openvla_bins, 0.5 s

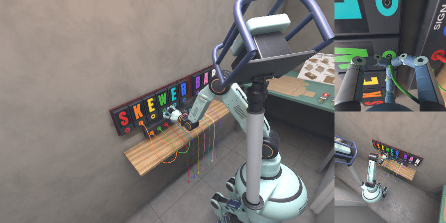R -7 2 1178, -66 -31 69, -26 95 18, 6, tips 0 -11 132, 10 5 132, -10 5 132. Base. Camera 1661, -10 -82 -56

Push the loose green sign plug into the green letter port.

117 121 140 127 128 128 41 128 129 127 128 128 128 128 128 128 128 128 128
